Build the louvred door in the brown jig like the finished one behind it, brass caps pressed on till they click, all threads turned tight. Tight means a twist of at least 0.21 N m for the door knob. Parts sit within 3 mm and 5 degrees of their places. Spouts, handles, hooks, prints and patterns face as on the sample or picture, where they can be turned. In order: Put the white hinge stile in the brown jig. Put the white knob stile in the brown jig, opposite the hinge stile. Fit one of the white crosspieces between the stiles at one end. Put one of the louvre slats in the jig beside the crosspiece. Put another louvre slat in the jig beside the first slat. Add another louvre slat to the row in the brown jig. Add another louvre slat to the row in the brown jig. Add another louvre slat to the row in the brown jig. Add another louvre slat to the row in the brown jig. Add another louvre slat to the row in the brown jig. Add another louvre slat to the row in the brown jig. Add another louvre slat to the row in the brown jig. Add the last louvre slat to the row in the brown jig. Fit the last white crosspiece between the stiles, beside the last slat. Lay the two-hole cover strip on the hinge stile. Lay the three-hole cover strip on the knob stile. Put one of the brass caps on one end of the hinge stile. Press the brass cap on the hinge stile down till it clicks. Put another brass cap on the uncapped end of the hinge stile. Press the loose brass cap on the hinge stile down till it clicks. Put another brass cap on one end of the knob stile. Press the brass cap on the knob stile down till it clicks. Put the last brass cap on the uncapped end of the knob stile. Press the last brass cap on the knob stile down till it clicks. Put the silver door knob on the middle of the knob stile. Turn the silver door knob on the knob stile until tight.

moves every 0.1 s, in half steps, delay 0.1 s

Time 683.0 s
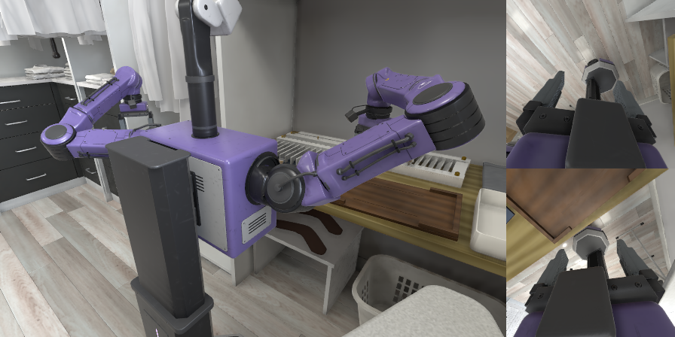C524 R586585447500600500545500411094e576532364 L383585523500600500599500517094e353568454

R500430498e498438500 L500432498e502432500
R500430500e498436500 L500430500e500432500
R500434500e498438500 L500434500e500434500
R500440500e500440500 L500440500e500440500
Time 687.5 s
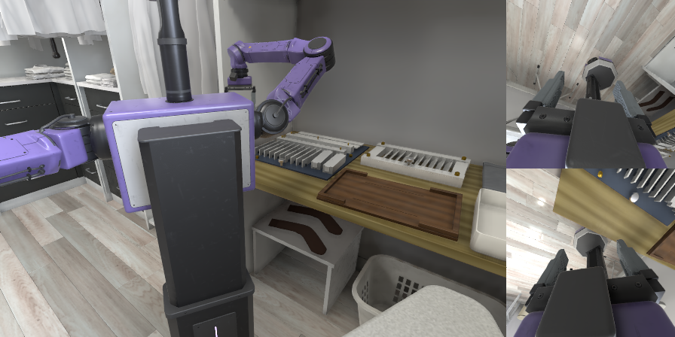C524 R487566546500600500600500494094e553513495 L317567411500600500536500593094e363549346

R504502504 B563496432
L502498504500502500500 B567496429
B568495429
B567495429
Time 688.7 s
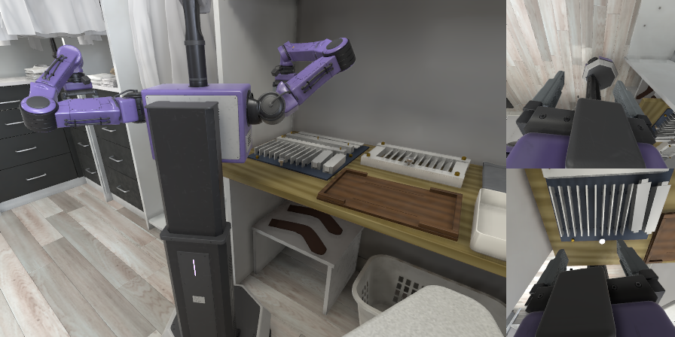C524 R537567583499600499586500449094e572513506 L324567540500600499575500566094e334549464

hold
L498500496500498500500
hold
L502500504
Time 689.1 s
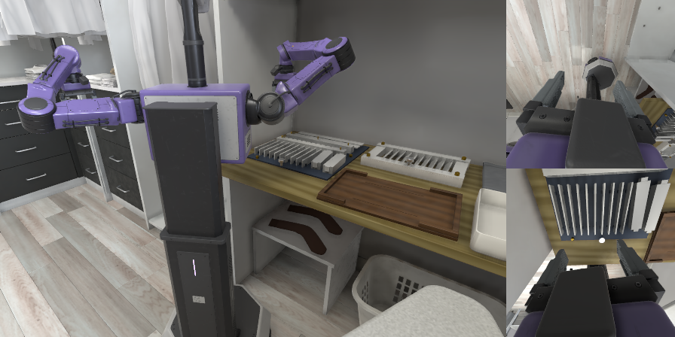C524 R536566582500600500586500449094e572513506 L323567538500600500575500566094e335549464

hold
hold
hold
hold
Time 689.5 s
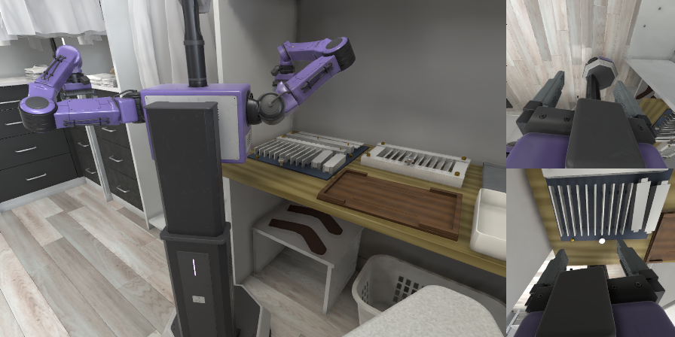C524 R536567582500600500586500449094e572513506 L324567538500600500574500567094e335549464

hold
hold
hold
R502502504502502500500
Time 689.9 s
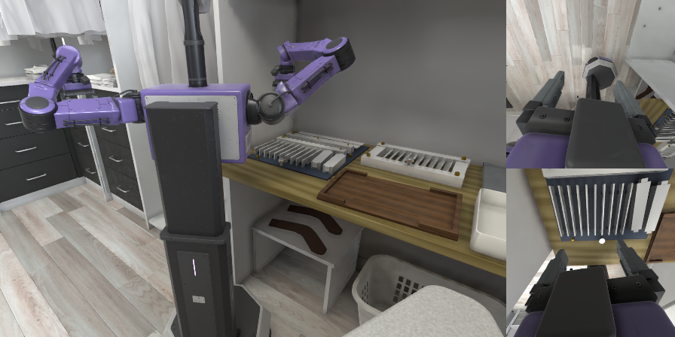C524 R536567582500600500586500449094e572513506 L324567538500600500574500567094e335549464

R507506513506506497500
R512512525510510497500
R519516536514514497500
R524522548520518496500
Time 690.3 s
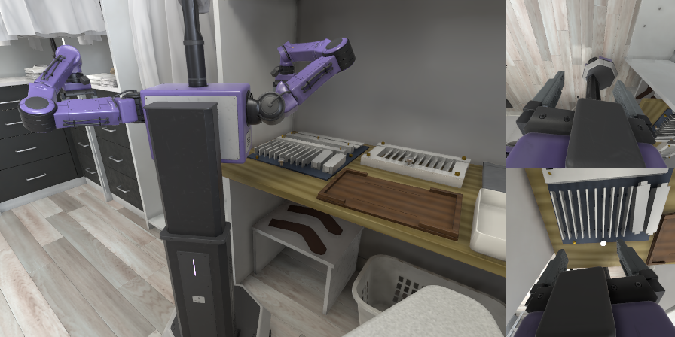C524 R537568585501600503584501446094e572513507 L324567538500600500574500567094e335549464

R529524558524524496500e503508506
R534528567530528495500e503508508
R537530577534532497500e503508510
R540532585538534499500e507514511
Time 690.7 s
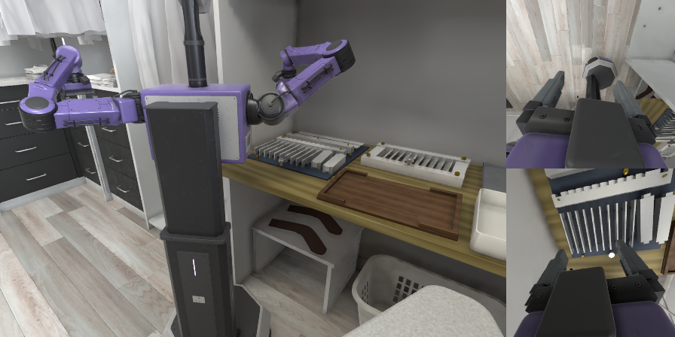C524 R542572593504599515577506436094e573515508 L324567538500600500574500567094e335549464

R543532593542536502500e507518511
R545532598547538506500e509520511
R543530603551538509500e509522511
R542528605556538515500e509524513
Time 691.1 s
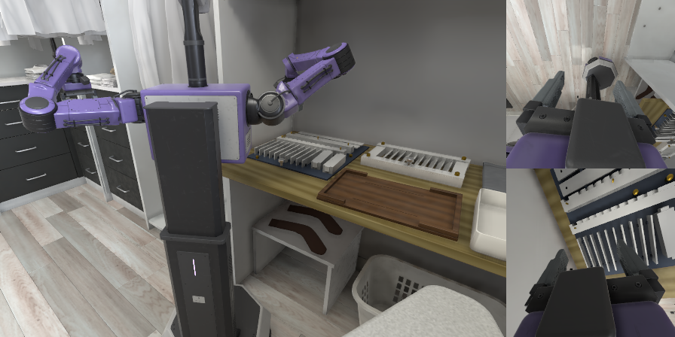C524 R549577608508593535563522426094e573517510 L324567538500600500574500567094e335549464

R536526605558536521500e509526513
R531524602559534527500e509526513
R525518596559530533500e509526513
R516512589558524537500e509524513
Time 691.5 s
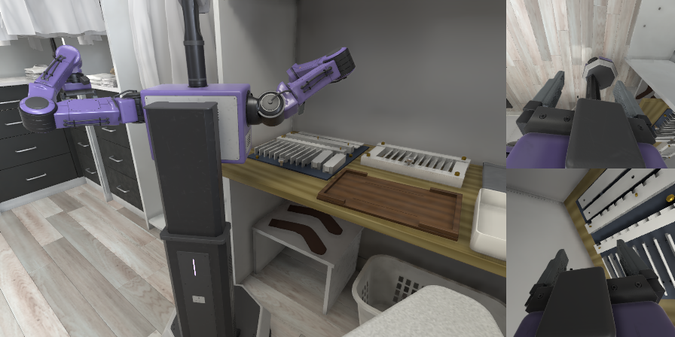C524 R554581624508580559544550426094e575521512 L324567538500600500574500567094e335549464

R507506580556518541500e507524513
R498498570552514545500e505520514
R489492559547508550500e503518512
R478488550539502551500e501514514
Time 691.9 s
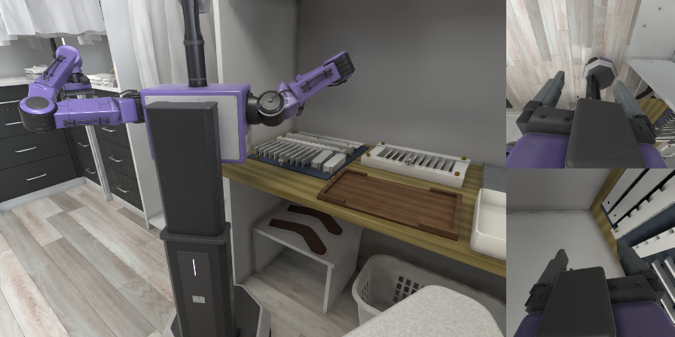C524 R556582637501561579523577441094e576524515 L324567538500600500574500567094e335549464

R469486539531494551500e497510516
R463486529523490550500e495504514
R457492518514486549500
R453498508504482548500e493502517
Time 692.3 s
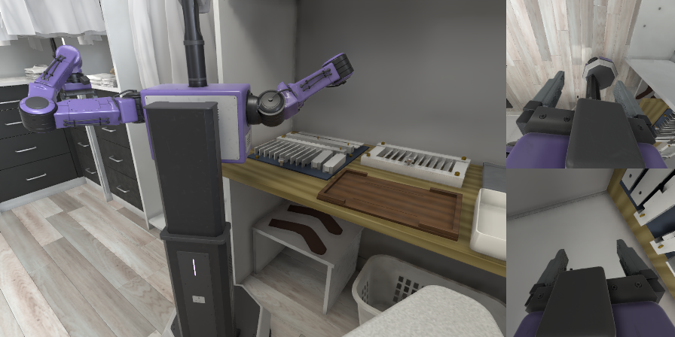C524 R551580643485545588501589455094e575525517 L324567538500600500574500567094e335549464

R452508498494480545500e491500517
R451520488482480542500e489496517
R454534476471480539500e489496517
R461544467461482536500e489496517
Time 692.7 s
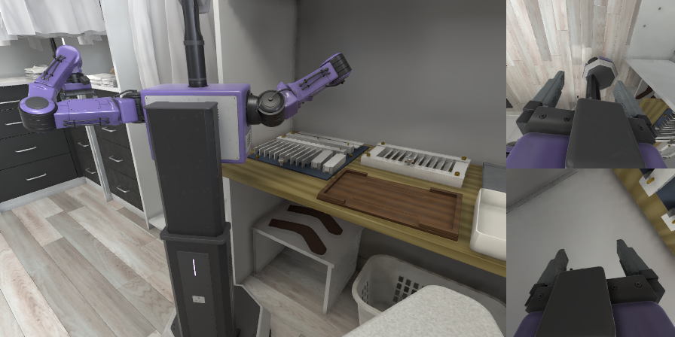C524 R544581643466541585485586452094e574525520 L324567538500600500574500567094e335549464

R468556459453484530500e489496517
R480564452446488523500e489496517
R491572445439494518500e489498517
R505576439435500510500e489498515
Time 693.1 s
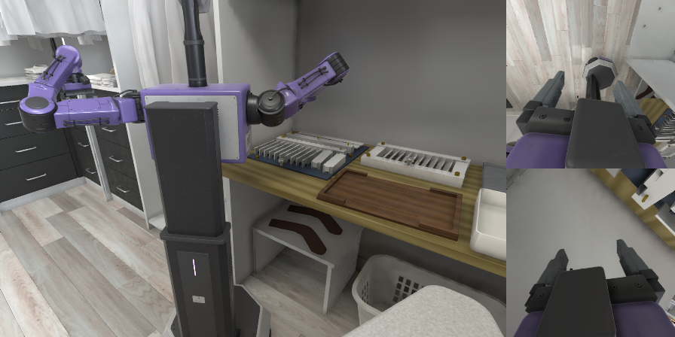C524 R539589637452553569477569431094e572525522 L324567538500600500574500567094e335549464

R516578436432506504500e489498515
R530576435434512498500e487496517
R542574434433518492500e489496515
R552570435436522486500e489498515
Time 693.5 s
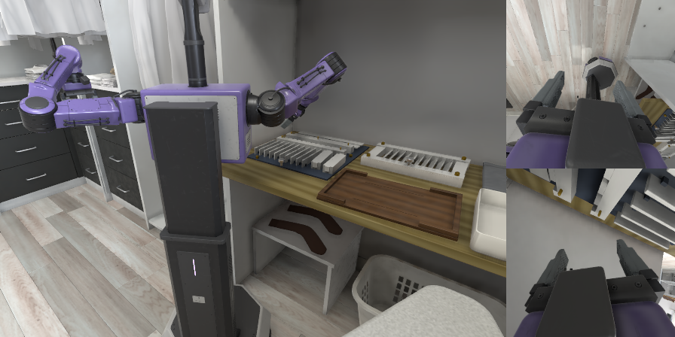C524 R541601627451573549474541413094e571525524 L324567538500600500574500567094e335549464

R561562436440526481500e489498515
R565556440444528477500e489498513
R569546444449530474500e489498515
R572538447453532472500e491498513
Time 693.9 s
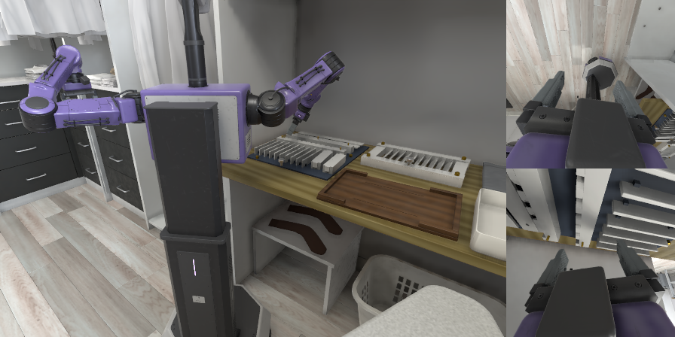C524 R550611617464589528464514408094e570524526 L324567538500600500575500567094e335549464

R572530451459532470500e491498511
R570524457465530471500e491498511
R565518462471528470500e493498509
R559512469476526474500e493498509
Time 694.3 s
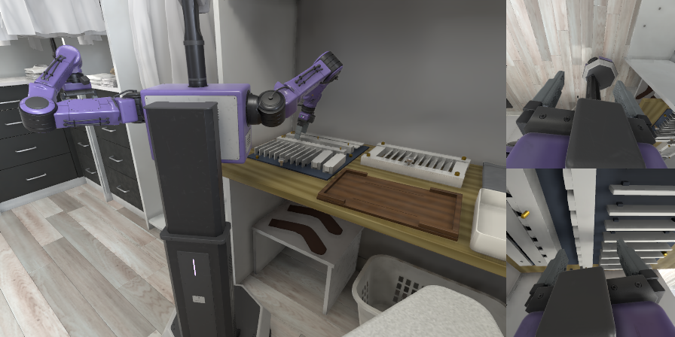C524 R561616610482598512450501413094e568524528 L324567538500600500574500567094e335549464

R552508473482522476500e495498507
R544506478484520479500e497502506
R537504483488516483500e496500504
R527502488491512487500e496500504
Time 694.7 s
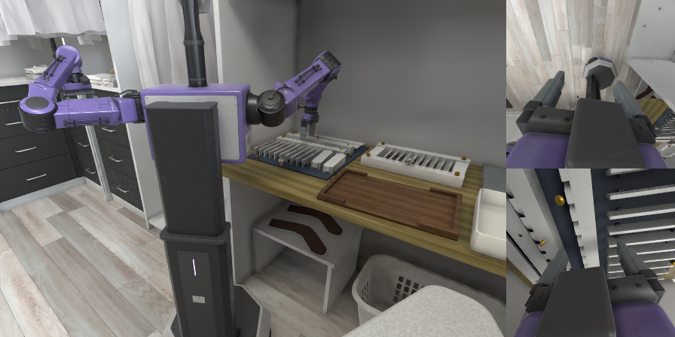C524 R569617606495600503440499420094e568524529 L324567538500600500574500567094e335549464

R517500492
hold
R504500498
hold
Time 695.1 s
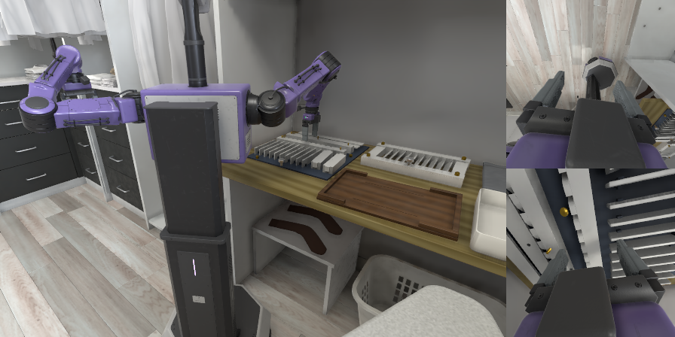C524 R572617604499600500437500422094e567524530 L324567538500600500574500567094e335549464

hold
R500498500500500500461
R500488500
R500480500500500498500
R500490500
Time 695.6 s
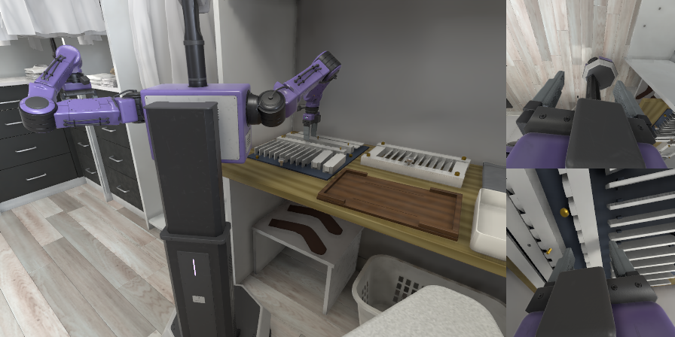C524 R572617604500600500437500422055e567524530 L324567538500600500574500567094e335549464

R498506500
R498514500
R500512500
hold
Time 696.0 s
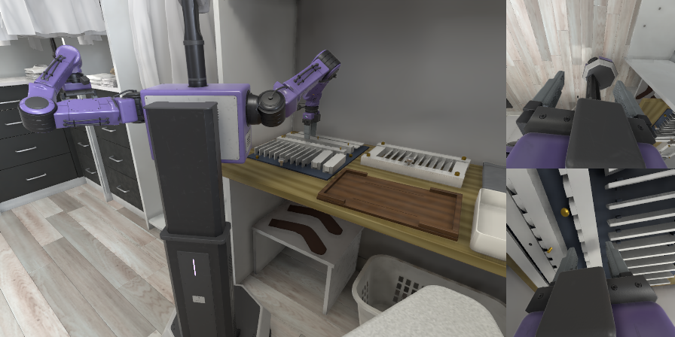C524 R572617604500600500437500422055e567523530 L324567538500600500574500567094e335549464

hold
hold
hold
hold
R498518502
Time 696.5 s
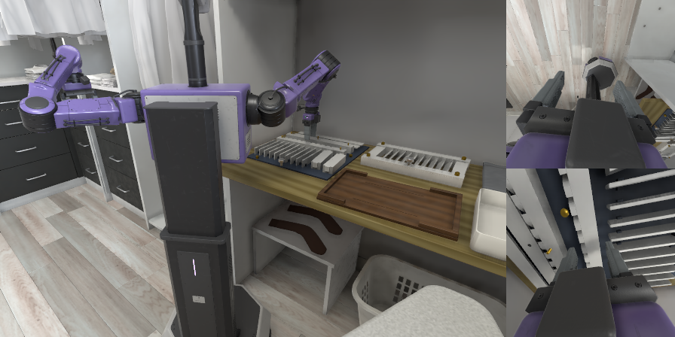C524 R572617604500600500437500422055e567524530 L324567538500600500574500567094e335549464

R498536504
R499552506e501528516
R501558506
R500558502
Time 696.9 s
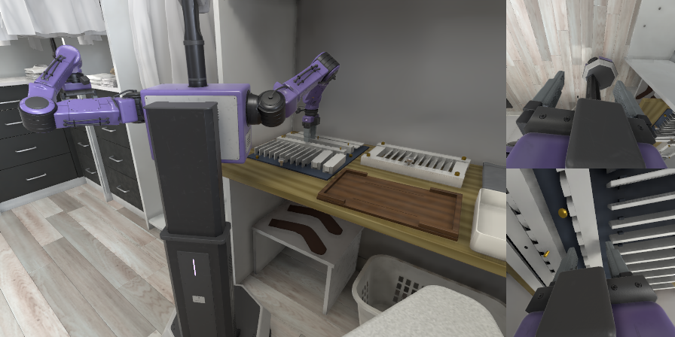C524 R572621605501600500437500422055e566526532 L324567538500600500574500567094e335549464

R500552500
R500536500
hold
hold
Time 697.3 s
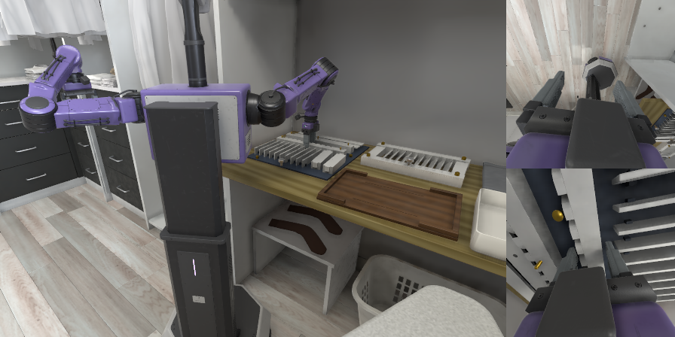C524 R572630605500600500437500422055e566530534 L324567538500600500574500567094e335549464

hold
hold
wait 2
R500500500500500502460
R500500500500500502460
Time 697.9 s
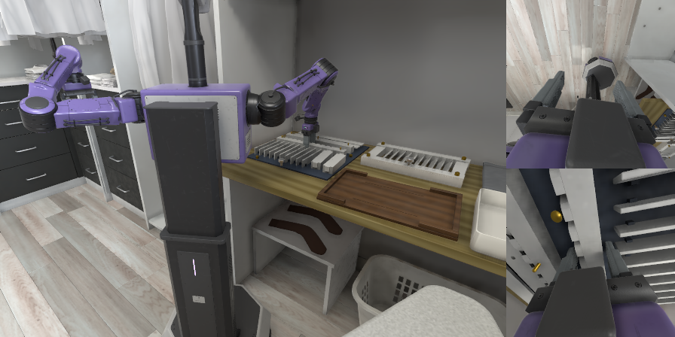C524 R572631605500600500437500422055e566530535 L324567538500600500574500567094e335549464

R500500500500500500460
R500500500502500500490
R500500500502500500490
R500498500500500500490
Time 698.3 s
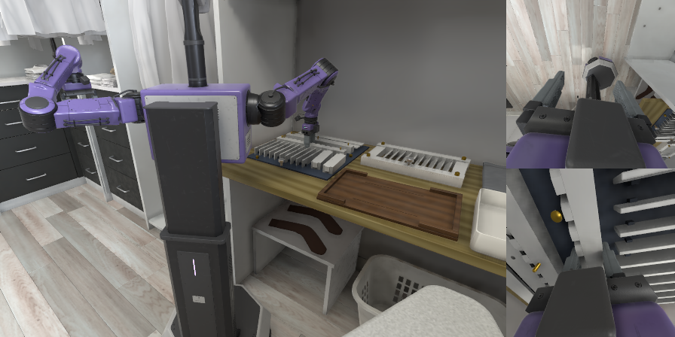C524 R572631605500600500437500422041e566530535 L324567538500600500574500567094e335549464

R500484500
R500458500
R502424498500498500500e505466471
R503394490500494500500e510454457
R510392477500484500500
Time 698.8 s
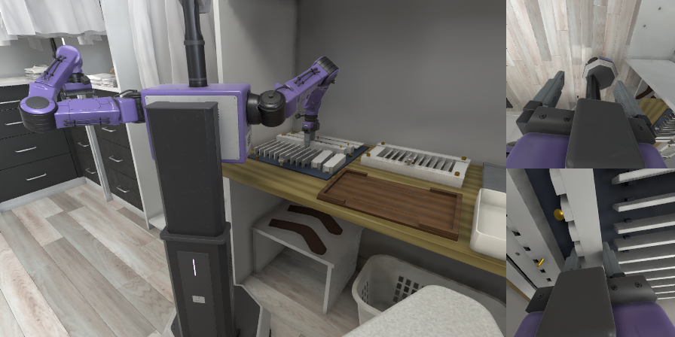C524 R572626605500600500437500422041e567528533 L324567538500600500574500567094e335549464

R521412462500470500500
R533444443500456500500
R544472428500440500500
R551488415498430500500e555522403
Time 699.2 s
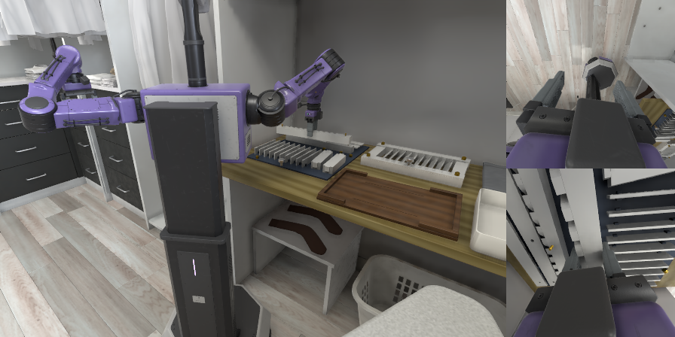C524 R575612600500600501448501415041e570522524 L324567538500600500574500567094e335549464

R554496405498424500500
R555498401498420500500
R555500399498418500500
R548502409498426500500e544574390
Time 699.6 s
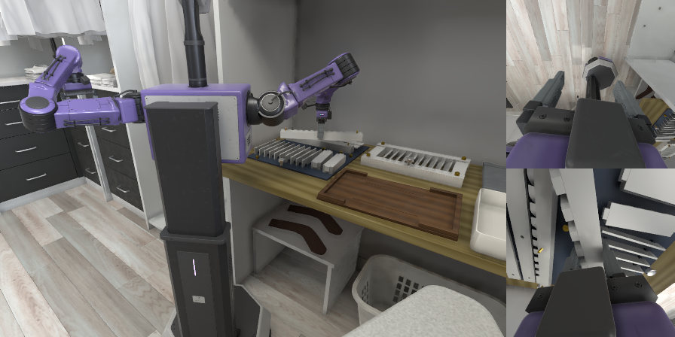C524 R583610587500600501484501401041e579526508 L324567538500600500575500567094e335549464

R538502428498440500500e532572413
R527502445498454500500e524574432
R518502458498462500500e521620440
R519502462498466500500e513666449
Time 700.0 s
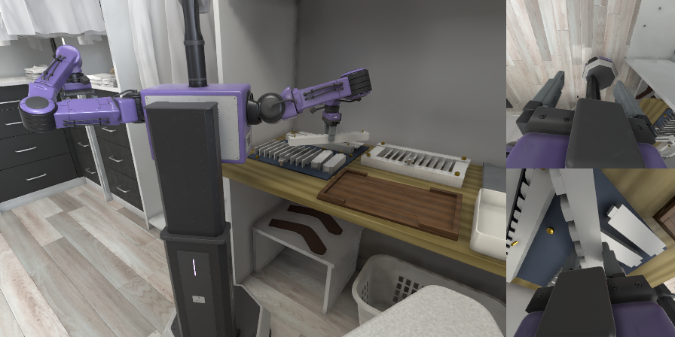C524 R590610574500600501519501402041e585537492 L324567538500600500574500567094e335549464

R522502460500464500500e502688454
R537502440500452500500e486670451
R551502419500438498500e476628440
R559502400498428498500e474586432
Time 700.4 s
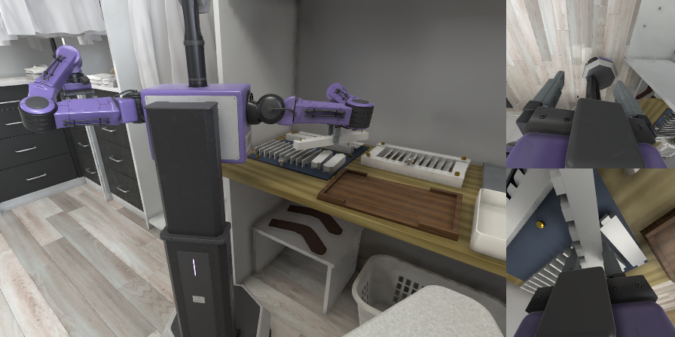C524 R592610568499600501540501408041e586563485 L324567538500600500574500567094e335549464

R563500394498424498500e473556426
R563498392498420498500e472544430
R563500394498420498500e470542436
R561500394496418498500e469536441
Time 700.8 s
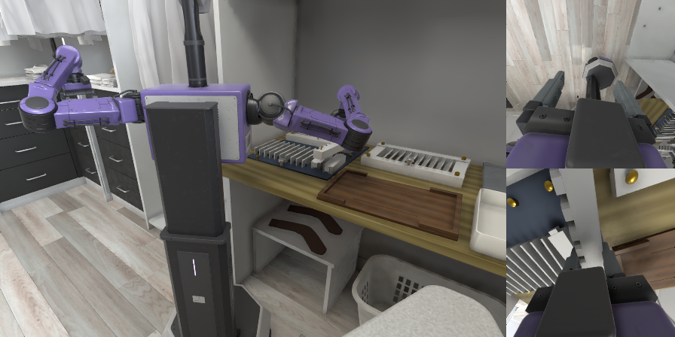C524 R601611554499600501573501431041e582575474 L324567538500600500574500567094e335549464

R559500396496418498500e471524442
R559498396496418498500e473514444
R559500396496418498500e475506446
R559500396496418498500e475500446
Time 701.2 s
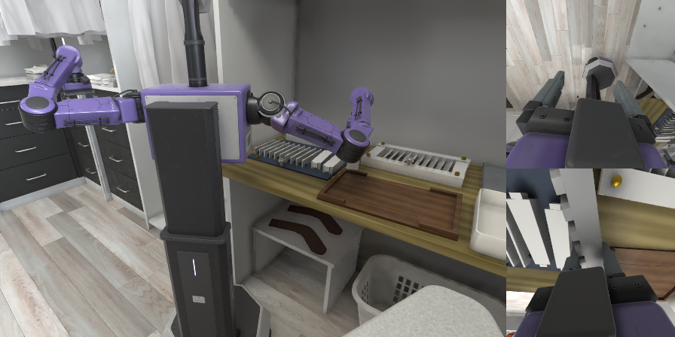C524 R610611538500600500595500469041e577581465 L324567538500600500574500567094e335549464

R559500396496418498500e475496448
R559498396498418500500e476496452
R559498396498420500500e478492454
R557498396498420498500e478496460
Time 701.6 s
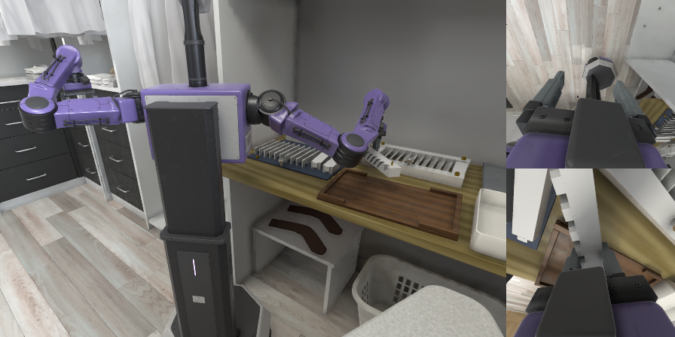C524 R619611522500600499599500514041e573581457 L324567538500600500574500567094e335549464

R557498398496420498500e481496466
R555500403496420498500e482502474
R552504409498426498500e484500477
R545516420498436498500e484504481
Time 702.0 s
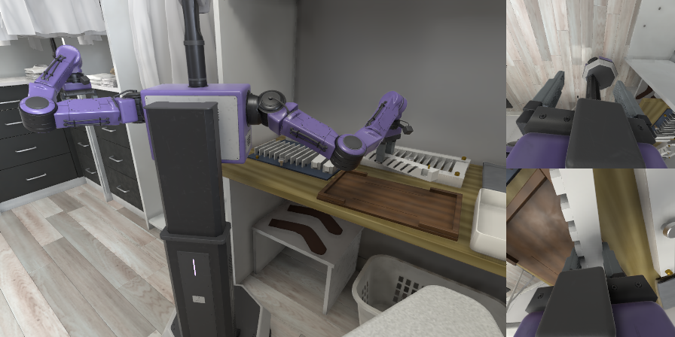C524 R628611506501600498584500554041e570581452 L324567538500600500574500567094e335549464

R536530436498448498500e485510487
R524546456498464498500
R516554472500478500500
R507552487500488500500
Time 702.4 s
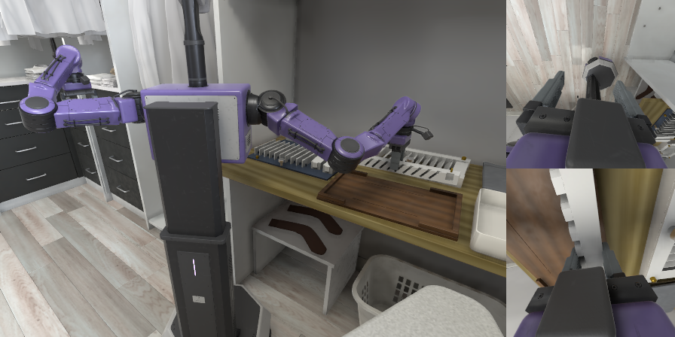C524 R635615495502600498563500577041e567582449 L324567538500600500574500567094e335549464

R503546494
hold
R500514500
R498504500
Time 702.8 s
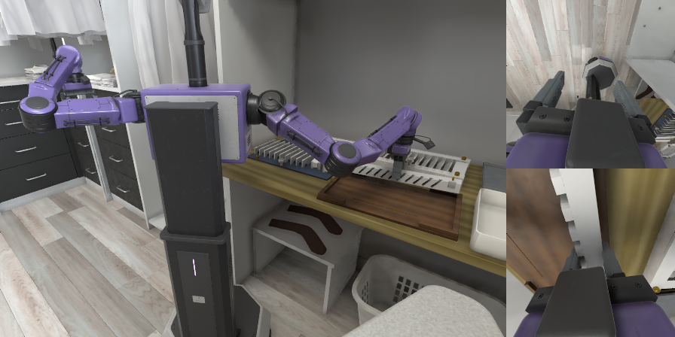C524 R636623494502600498559500580041e566586450 L324567538500600500574500567094e335549464

hold
hold
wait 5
R500506500
R500514502
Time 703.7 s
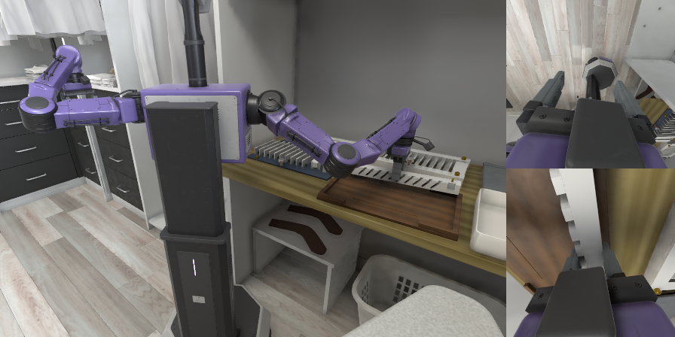C524 R635623494502600498559500581041e565586450 L324567538500600500574500567094e335549464

R498518502
R496514502
R496510502502500500500
R496506502e494514505
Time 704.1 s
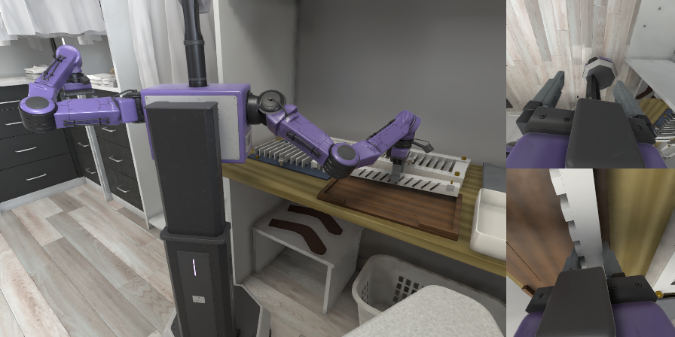C524 R635626494502600498559500580041e565587450 L324567538500600500574500567094e335549464

R496508502502500502500e497512506
R498510502502500504500e501508506
R500510504503500506500
R503510506
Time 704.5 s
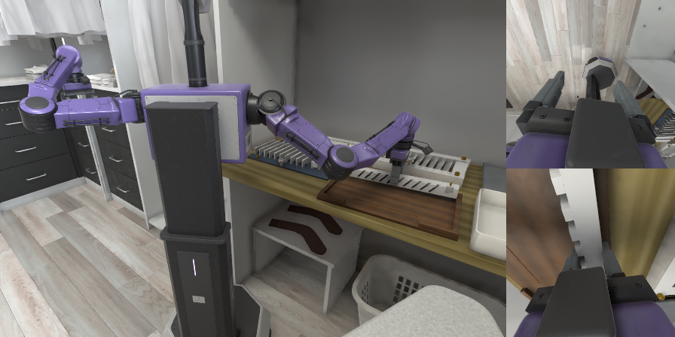C524 R635627494502600499559500581041e564589451 L324567538500600500575500567094e335549464

R502510504502500502500
R502510504
R500508502
hold
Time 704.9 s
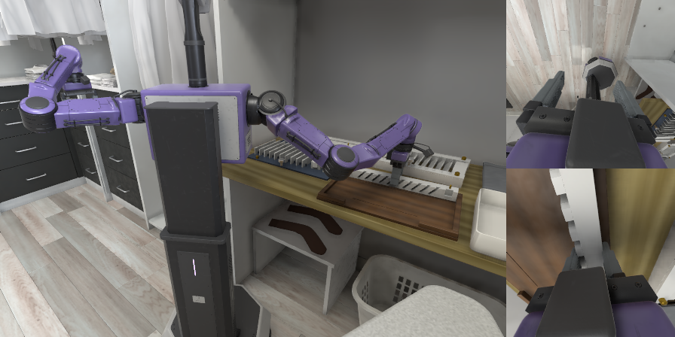C524 R636629495500600500559500581041e565589452 L324567538500600500575500567094e335549464

hold
hold
hold
R500500500500500500510
R500500500500500500508
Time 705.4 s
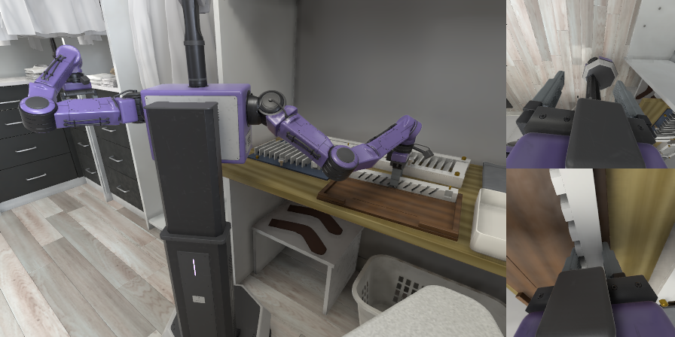C524 R636630495500600500559500581041e565589452 L324567538500600500574500567094e335549464

hold
hold
R500498500
hold
R498482500
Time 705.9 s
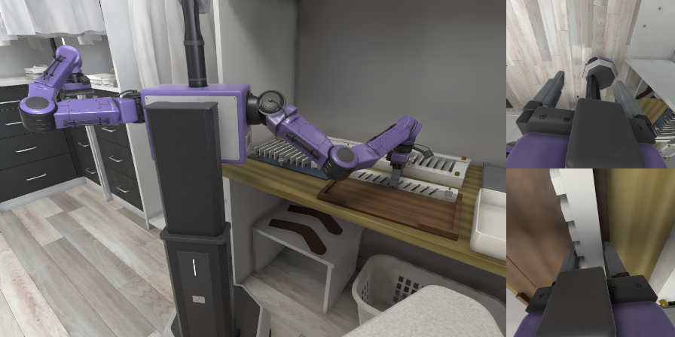C524 R636630495500600500559500581049e565589452 L324567538500600500574500567094e335549464

R498458502
R493434515e516470495
R485420537e522460498
R474426569500502500500e529456505
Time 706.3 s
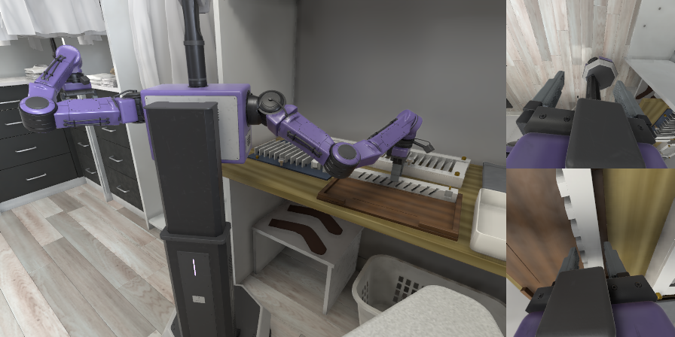C524 R635624496500600500559500581049e566587451 L324567538500600500574500567094e335549464

R461442600e534456517
R453464625e539460529
R446482637e539462537
R445494644500502502500e543464548
